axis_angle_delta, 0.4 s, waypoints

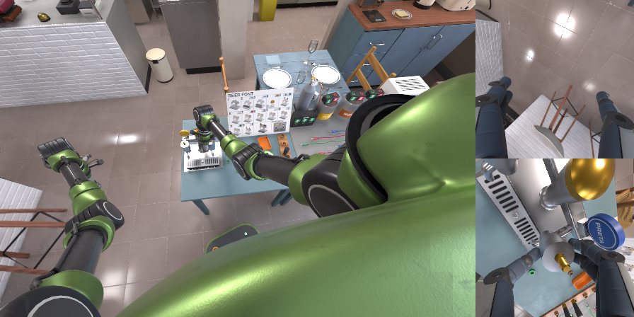R 636 -129 964, 21 -18 -96, 74 -61 28, 40, tips 0 -29 145, 12 28 146, -12 28 147. L 688 443 1044, 45 16 -88, -89 4 -45, 126, tips 0 75 145, 12 -74 147, -12 -74 147. Base. Head -27 63. Camera 92 -27 1816, 40 -20 -89, -45 -89 0

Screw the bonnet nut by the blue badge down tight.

right position: 0.3 0.0 0.0; rotation: 0.00 -0.01 -1.00 56.7; gripper: 2.6; thumb: 0.0 1.5 -0.4; index: 0.0 -1.2 -0.3; middle: 0.0 -1.3 -0.3
left position: 0.0 -0.1 0.0; rotation: 0.82 -0.56 -0.12 0.1
base: 0.0 0.0 0.0
head: -0.2 0.0
